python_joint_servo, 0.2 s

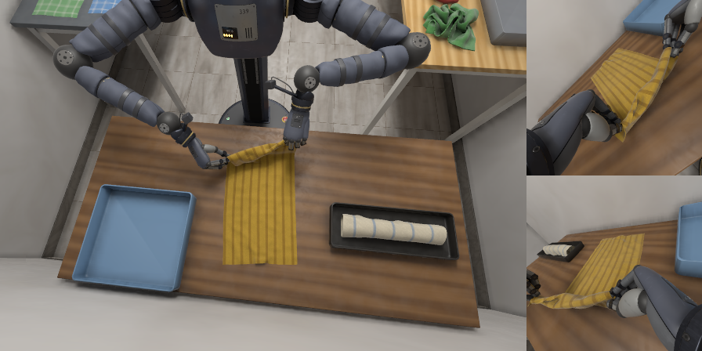R joints 83 51 -112 115 -145 14 -63, 483 -38 71, -18 80 -58, 98 12 -13, 0, tips 14 39 125, 20 52 126, 3 47 125, -12 47 122, -28 48 109. L joints 77 63 -87 139 45 -74 70, 428 175 102, 0 0 -100, -98 20 0, 0, tips 14 -39 125, 18 -52 126, 3 -53 125, -12 -47 122, -27 -49 110. Torso joints 694. Base. Camera 815 125 877, -32 -4 -95, -4 100 -3
right.servo_j([1.445, 0.894, -1.947, 2.005, -2.532, 0.244, -1.107])
right.gripper.move(0.000)
right.move_thumb(0.014, 0.039, 0.125)
right.move_index(0.020, 0.052, 0.126)
right.move_middle(0.003, 0.047, 0.125)
right.move_ring(-0.012, 0.047, 0.122)
right.move_little(-0.028, 0.048, 0.109)
left.servo_j([1.339, 1.091, -1.517, 2.423, 0.787, -1.290, 1.220])
left.gripper.move(0.000)
left.move_thumb(0.014, -0.039, 0.125)
left.move_index(0.018, -0.052, 0.126)
left.move_middle(0.003, -0.053, 0.125)
left.move_ring(-0.012, -0.047, 0.122)
left.move_little(-0.027, -0.049, 0.110)
torso.move(0.694)
base.move(0.000, 0.000, 0.000)

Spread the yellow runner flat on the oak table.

right.servo_j([1.381, 0.900, -1.910, 1.982, -2.456, 0.212, -1.214])
right.move_thumb(0.018, 0.062, 0.115)
right.move_index(0.020, 0.037, 0.120)
right.move_middle(0.004, 0.041, 0.122)
right.move_ring(-0.012, 0.046, 0.122)
right.move_little(-0.028, 0.049, 0.109)
left.servo_j([1.256, 1.098, -1.572, 2.443, 0.660, -1.267, 1.268])
left.move_thumb(0.017, -0.063, 0.115)
left.move_index(0.019, -0.037, 0.120)
left.move_middle(0.004, -0.047, 0.122)
torso.move(0.693)
